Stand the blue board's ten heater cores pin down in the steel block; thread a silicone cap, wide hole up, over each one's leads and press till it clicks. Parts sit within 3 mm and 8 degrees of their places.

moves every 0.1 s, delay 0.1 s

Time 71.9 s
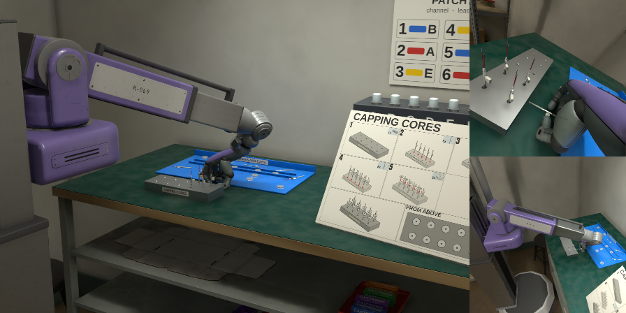C515 R484637665490598482414500551000t518535604i519561604m506536586r492531579l482532570e497580648

Ri501496499
Rt500500501i500498500
Rt500499499i500498499m500500499r500500498l501500500
Rt500500499i500498499m501499496r500499496l501499497
Rt500502498i500496498m501498496l501499496
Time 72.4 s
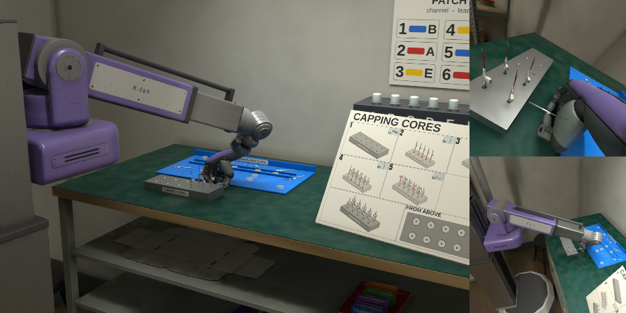C515 R484637665490598482414500551000t518536603i519557603m506536585r492531577l482532569e497580648

Rt500503499m501498496r500499496l501499496
R500498499t500503499m500498496r500499496l501499496
R500498499m500499496r500499496l501500497
R500498499m500499496r500499496l501500497
R500497500t500502498i500499500m500500497r500499496
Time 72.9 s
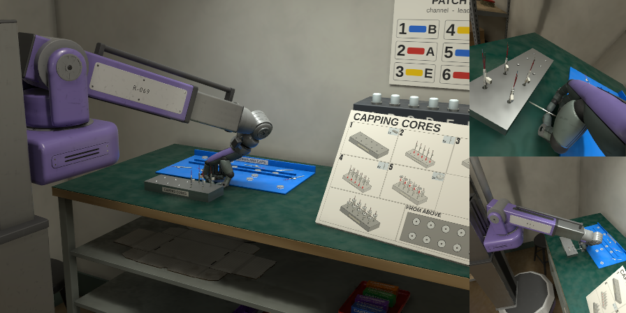C515 R484636664490598482414500551000t518537604i519556603m507533579r492529572l483531563e497579647

R500496500r500500497
R500495499l500500501
R500494499m500500501
R500494499
hold
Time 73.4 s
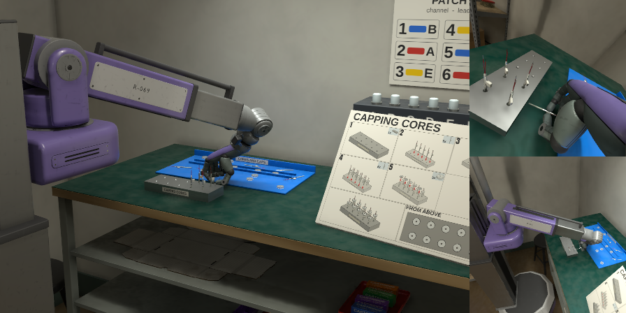C515 R484634664490598482414500551000t518538604i519557604m507533578r492529570l483531563e497577647

hold
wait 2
R499496500
R500492500
R502487501
R504484503500502499500
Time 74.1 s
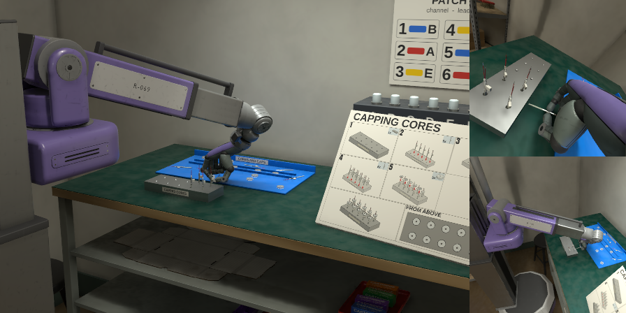C515 R484631665490598482414500551000t518538604i519557604m507533578r492529570l483531563e497575648

R507485506500505496500
R510489509499510492500
R509493509498516487500
R506494508498521482500
R502494507498523480500
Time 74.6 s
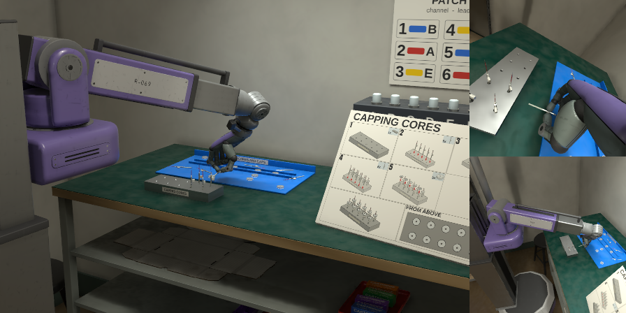C515 R489625669503598480429517569000t518538604i519557604m507533578r492529570l483531563e491566647

R500494506498524479500
R497494506497524478500
R494493505497524478500i501497498m500500499
R491493505498525478500l501501500
R488494504498525478500m500500498r500500498
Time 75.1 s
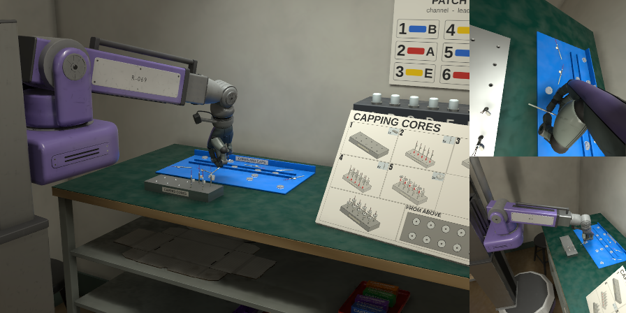C515 R488622672528590466477540589000t518538604i519557604m507533578r492529570l483531563e468559647

R485494502497524478500l501500499
R482494500497524478500r500500497
R480494497497525478500
R479494494497525478500
R478494491497524478500
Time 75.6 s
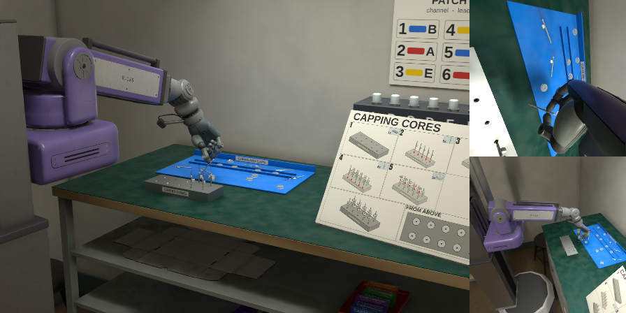C515 R479619671540573445535543583000t518538604i520557604m507533576r492529568l483531561e442561653

R478494488497524478500
R478494484497525478500
R479494481496525478500
R480495478496525479500
R482495476496525479500
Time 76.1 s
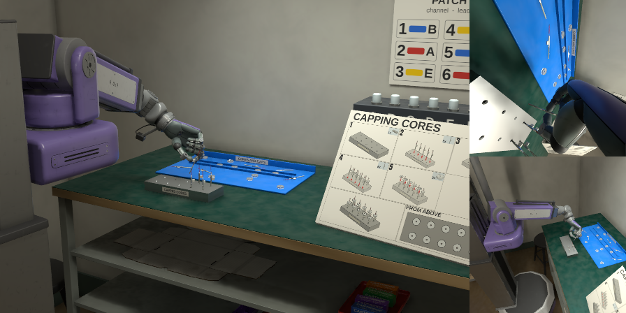C515 R467615662536554424581523554000t518538604i520557604m507533576r492529568l483531561e423570661

R484495474496524480500
R485495473496523482500
R488498473497518486500
R491502475497512490500
R494507482498507495500
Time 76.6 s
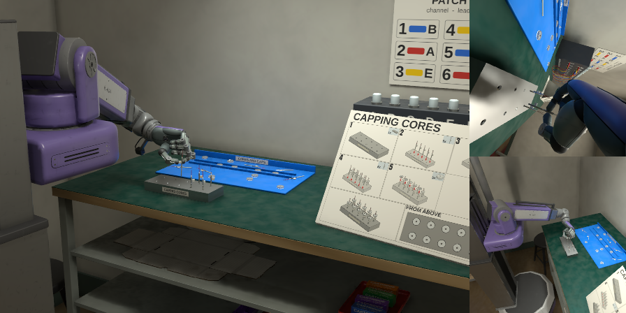C515 R460613648522542412597498523000t518538604i520557604m507533576r492529568l483531561e418579662

R498510491
R500507497t500501499
Rr499500500l501501502
Rm500500501r499500501
hold
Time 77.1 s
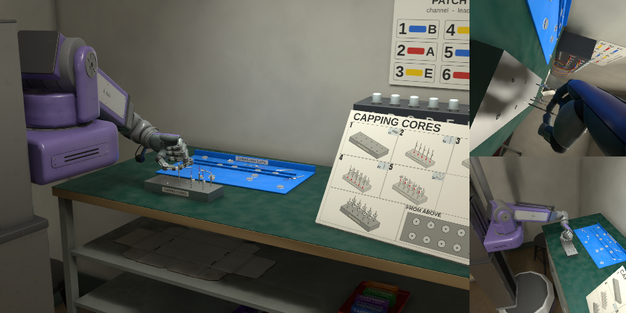C515 R459616646520541411598497520000t518537604i520557604m507533576r492530569l483531562e418582662

Rm500500502
hold
R501500499
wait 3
R501501500498500499500
R500503500497500499500
R500504500
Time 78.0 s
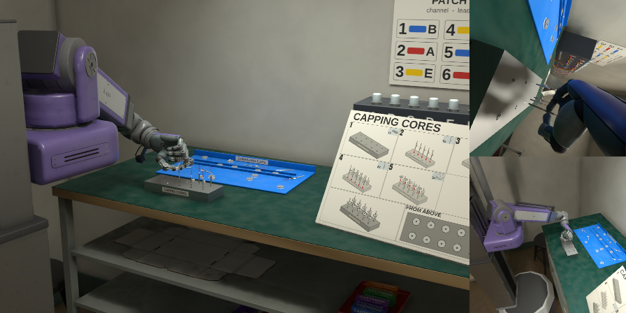C515 R459617646520539410598496520000t518537604i520557604m507533578r492530570l483531562e418584663

R500505499
R501506499
R501507499
R501508500
R500509500
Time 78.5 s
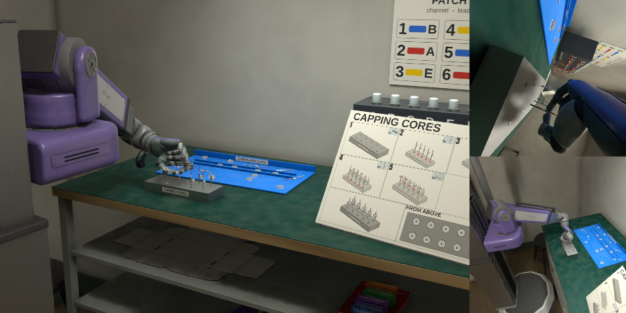C515 R459620646520538410598497520000t518537604i520557604m507533578r492530570l483531562e418587663

R500509499
R501507499
R501504499
hold
hold
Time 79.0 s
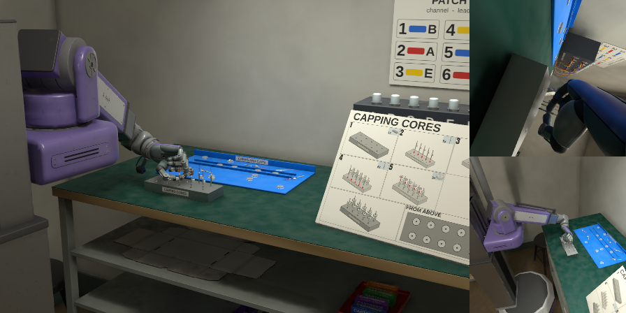C515 R459624646520538410598497520000t518537604i520557604m507533578r492530570l483531562e418590663

hold
R500499500t500501499i500499499l500500501
R500499501t500500499i500501500r501500500l499500500
R500498504t500499500r501500500l501500500
R499496507r499500500l501500500
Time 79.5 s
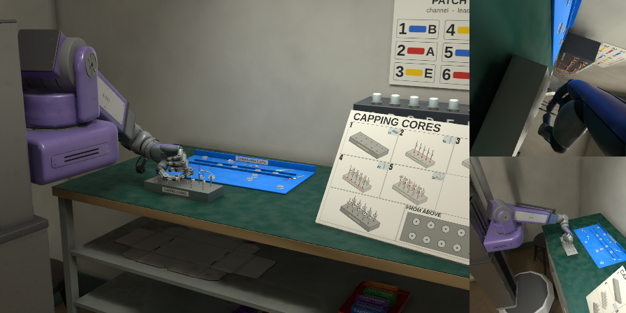C515 R459624647520538410598497520000t518537603i519558604m507533578r492530570l482531562e418590664

R500495511t500497501i500503501m500501502r499500502l501500502
R502495514t500494500i499506501m500502505r499501503l500500502
R511497515t500494501i499506501m499502506r500500504l499501504
R522499516i499504501m499502506r500501503l499502504
R531501519t500499500r500501503l500501504
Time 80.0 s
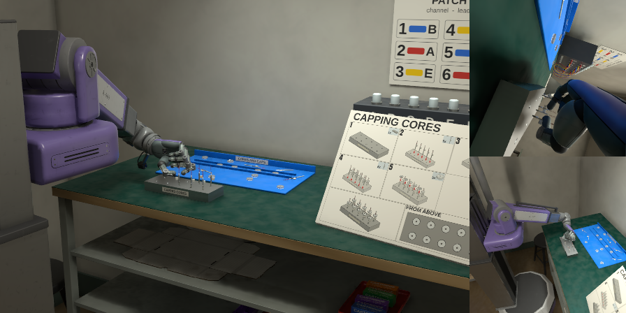C515 R461622654520538410598497520003t518531604i519563605m507535583r492530574l482531565e422589671

R537502522502501499500r500501504l500501505
R540503524507505496500r500501503
R540502524513509493500m500500501
R541502524519513491500
R540502523524516489500
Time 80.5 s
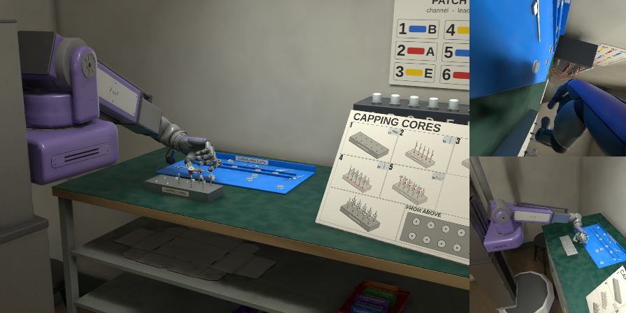C515 R481624667513548413599488509004t518531604i518564605m506536586r492531578l482533570e442589685

R540502523527519487500
R539502523527519487500
R539502523527519487500
R540502523527519487500
R540502523527519486500
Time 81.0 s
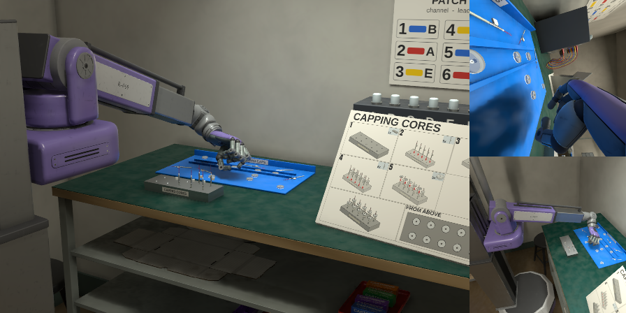C515 R502627681503582443589472464004t518531604i518564605m506536587r492532578l481533570e466582696

R538502523527519487500
R538502523527519487500
R539502523527519487500
R538502523527519487500
R535502522525518488500
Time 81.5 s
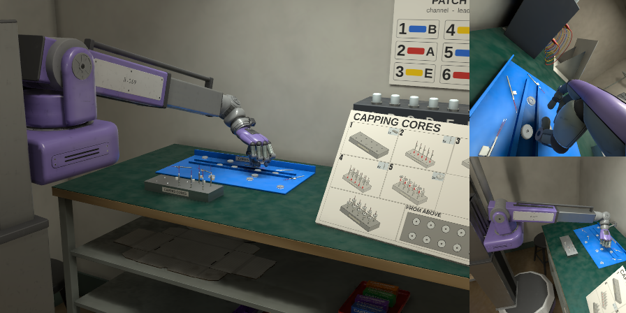C515 R524629695513598486562481423004t518531604i518564605m506536587r492532578l481533570e486578700

R528502517520514490500
R520503511514509493500
R510506506508505496500
R503508501
R500505499
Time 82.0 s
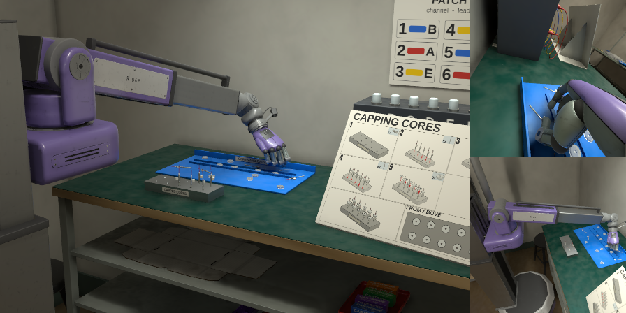C515 R536632703526596509543497410004t518531604i518564605m506536587r492532578l481533570e494579702

hold
R500499499
hold
hold
R499502498
R499505498500499500500
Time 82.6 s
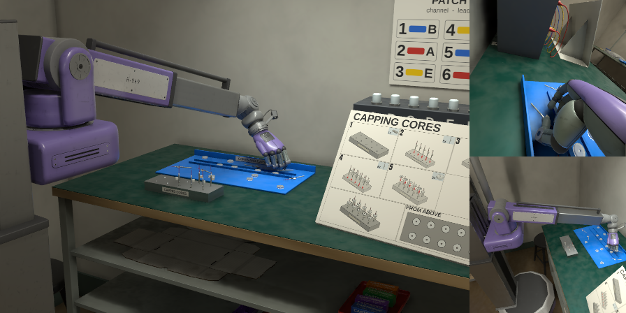C515 R536633703526596509544497410004t518531604i518564605m506536587r492532578l481533570e494580702

R500506499
R500504499
R500502499
hold
Ri499501500
Rt499499501
Rt499501501i500498500
Rt499504501i500495500
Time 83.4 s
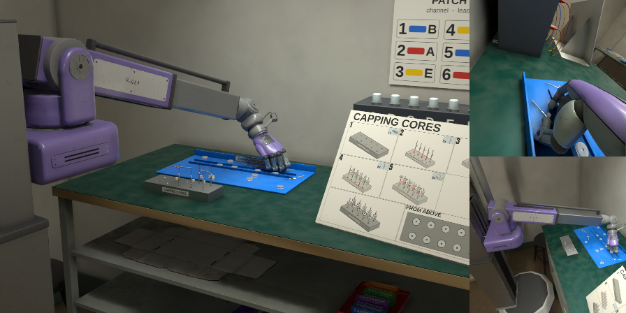C515 R536635703526596509545497411004t518531603i518564605m506536587r492532578l481533570e494582702

Ri501495499
Ri501495499
Rt500502500i501495498
Rt500502501i501495499
R500501498t500502501i501495499
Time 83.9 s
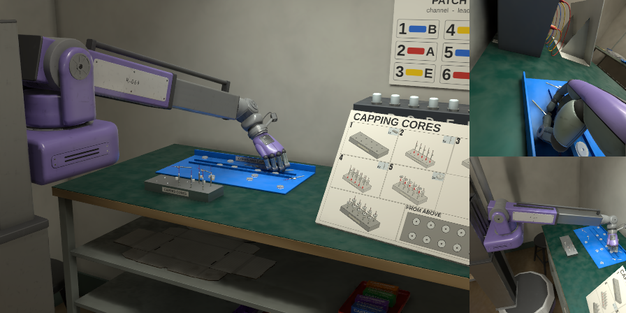C515 R536635703526596509545497411000t518535603i519557604m506536587r492532578l481533570e494582702

Rt500499500i500499499
Rt500502499i500497498m500499497r500499497l501499498
Rm500498496r500499496l501499496
Rt500503499m500498496r500499496l502499496
Rt499502499m500498496r500499496l502499496
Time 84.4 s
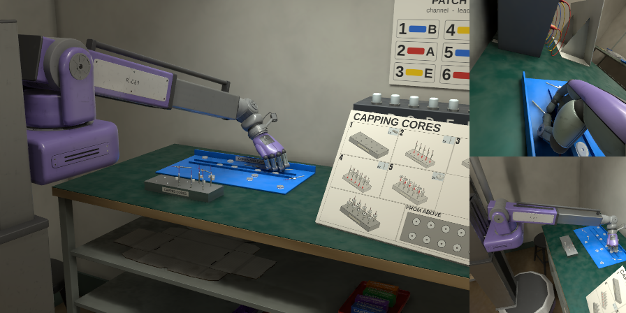C515 R536635703526596509545497411000t519537603i519556603m506534583r492531575l482532567e494582702

Rm500498496r500499496l501499496
Ri501496498m500499496r500499496
Rm500499496r500499496l500500498
R500500498
R500499498m500500497r500500497l501500499
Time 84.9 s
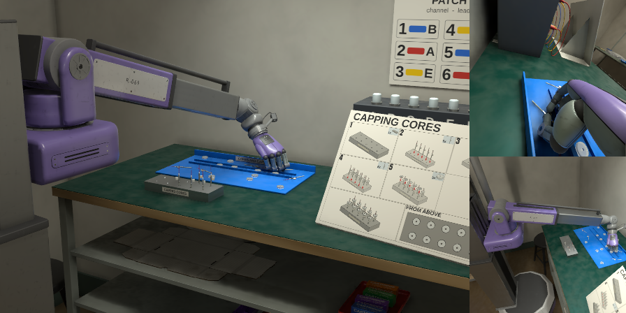C515 R536635703526596509545497411000t519537603i519556604m506533578r492529571l483531562e493582702

R500498499
R500497499
R500496499t499500499i500497498
R500495499m500501501l500501502
R500494499r500500499
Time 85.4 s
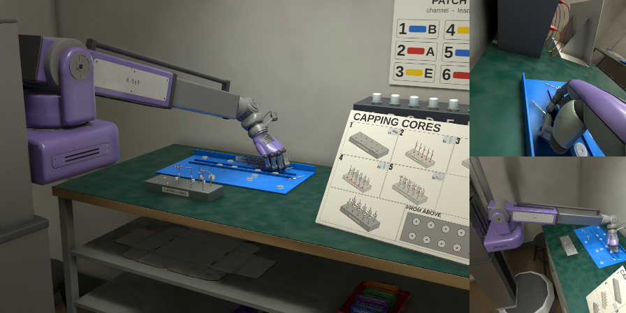C515 R536634703526596509544497410000t518537603i519556604m506533576r492529569l483531561e494581702

R500494499m500501502
R500495499
hold
hold
hold
R499497499
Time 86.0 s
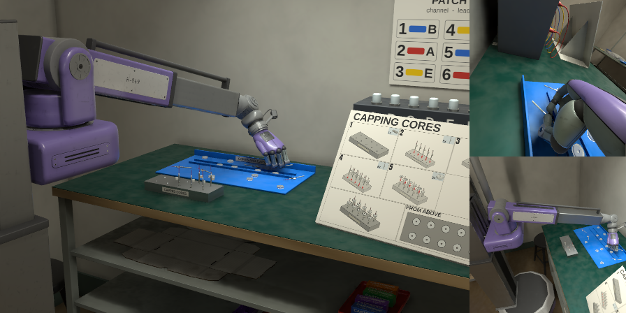C515 R536632703526596509544497410000t517536603i519556603m506534578r492530570l483531562e494579702

R499494498500499500500
R494493495497497502500
R488494491493494504500
R479494484488489507500
R471492478484484510500
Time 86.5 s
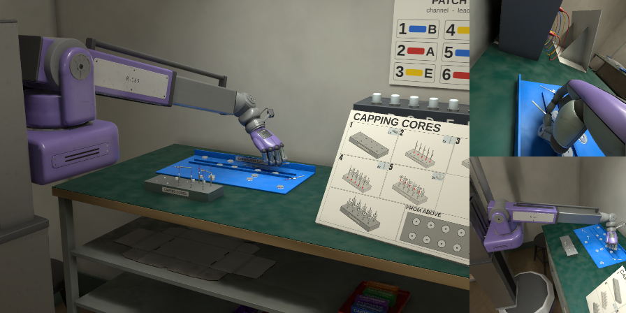C515 R530630699519598501553491416000t517536603i519556603m506534578r492530570l483531562e489577699

R466491475481481512500
R464491474479480513500
R463491474479480513500
R462491473478480513500i501497498r499500500
R463491473478480513500t501502500i501496498r499500499
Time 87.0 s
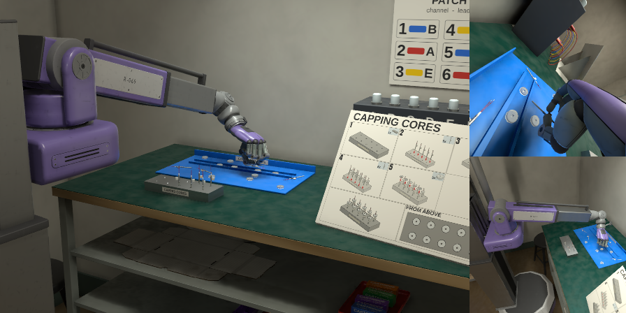C515 R510625685502595469582481447000t517536603i519556603m506534578r492530570l483531562e472575691

R463491473478480514500m500499499r500500498l501500500
R464491473479480514500t500502499m500499498
R463491474479480514500r500500497
R463491474479480513500t499501498i500497498m500500499r500500498
R463492474479480513500m500500501r499500499
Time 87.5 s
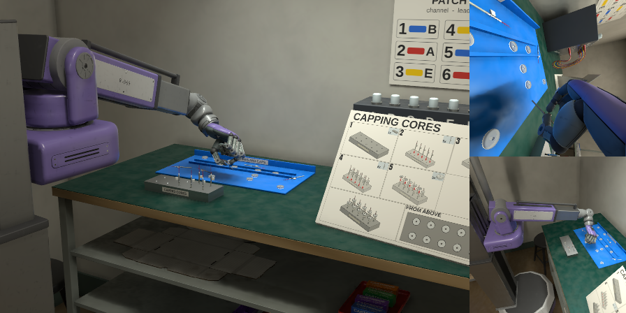C515 R490620670499575434599491489000t518537604i519556604m507533576r492530569l483531562e452575681

R463492474478481514500r499500500l501500502
R464492475478481513500t500501499
R466492476480481513500
R468493477482483512500
R476497482486487509500
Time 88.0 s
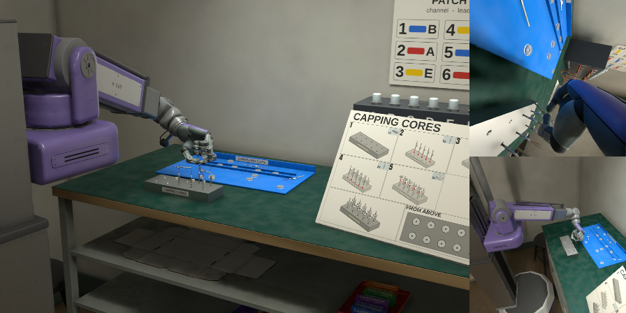C515 R471615656513546412596517523000t518537604i519556604m507533577r492530570l483531563e432575669

R484501489491492506500r500500499
R492506494495496504500
R498509498
R501507499m500501501
hold
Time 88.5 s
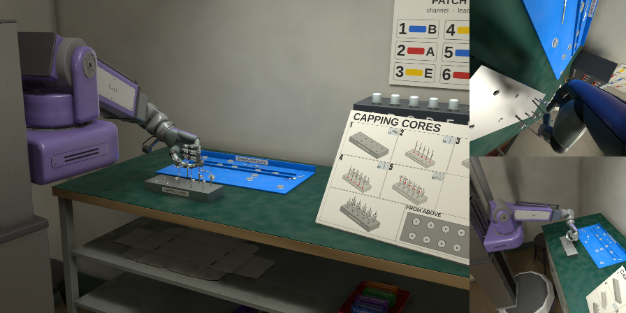C515 R467618653518539410592526529000t518537604i519556604m507533577r492530570l483531563e428578667

hold
hold
R500501500497500501500
R500502501494500501500
R500504501496500501500
R500505500
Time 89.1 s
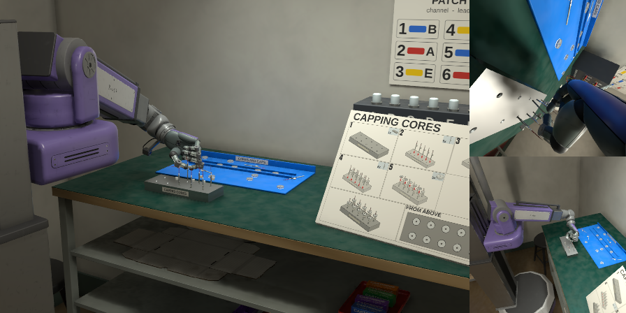C515 R467618654517535408592528528000t518537604i519556604m507534578r492530570l483531563e428580669

R501504499
R501503499
R500503501
R499503503
R499501504
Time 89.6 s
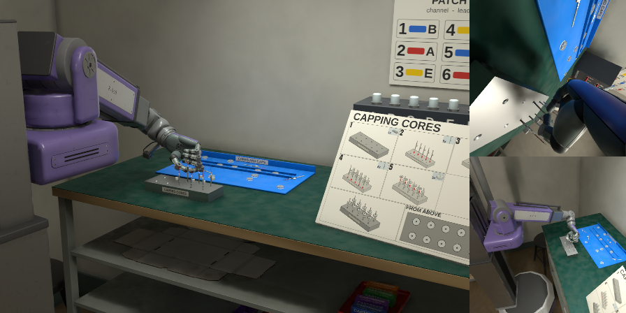C515 R466621654517535408592528528000t518537604i519556604m507534578r492530570l483531563e428582670

R499500504
R499504503
R500508501
R501508499
R501506499
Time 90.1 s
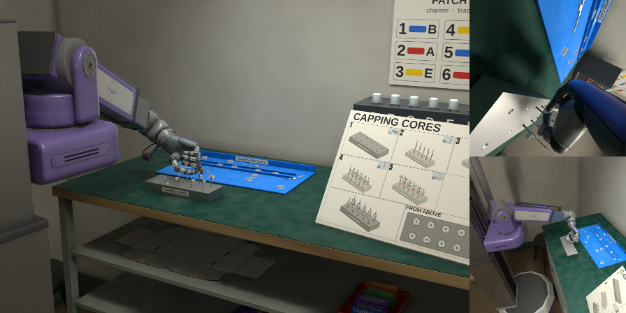C515 R466623656517535408592528528000t518537604i519556604m507534578r492530570l483531563e428584671

R500504499
hold
hold
Rt500502499i501498499
hold
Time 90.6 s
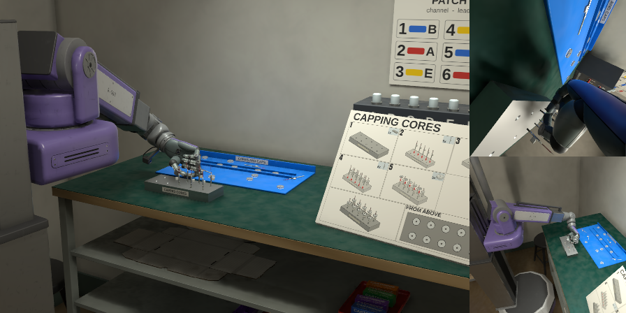C515 R466625656517535408592528528000t518537603i520554602m507534578r492530570l483531563e428585671

R501499500t500501500i500501501m500500502r500500501l500500502
R501499501t499497500i498507502m500502506r500501503l500500504
R500498504t499495502i498510503m500502508l500500505
R499496507t499495502m500502507r500501503l500500505
R498495511501500501500t500497500m500501503r499501503l500501502
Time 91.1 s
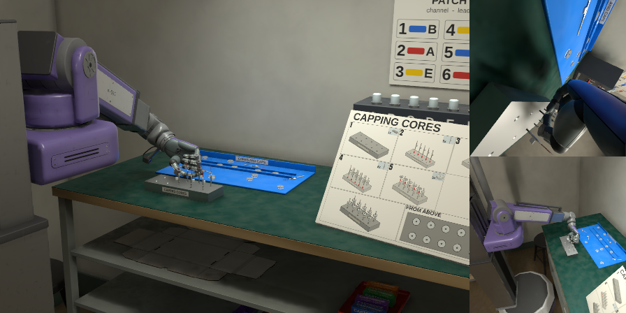C515 R466624657517535408592528528000t517534605i519560604m507535585r492530574l482531566e427585673

R499495514503500502500m500501501r499501503l500501502
R501497517510500504500l500501502
R504500518517500506500r500500502
R506501521523500509500l500501502
R507502525529499512500
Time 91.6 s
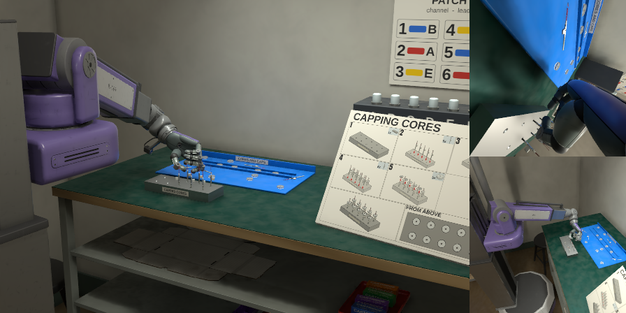C515 R466624666514552416590529533002t518532604i518563605m507536587r491531578l482531569e431576675

R507502527532499513500
R507502527532499513500
R508503527532499512500
R508503528533500513500
R507503528533500513500
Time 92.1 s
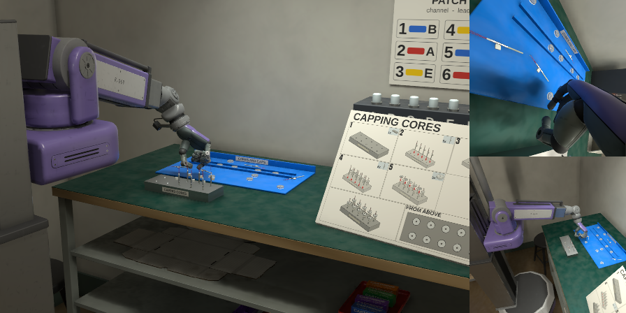C515 R469627683498590457583525550002t518532604i518563605m507537587r491531578l481532570e442566664

R507503528533499513500
R507503527532499512500
R508503526531500511500
R506503519524500509500
R505504513517500506500
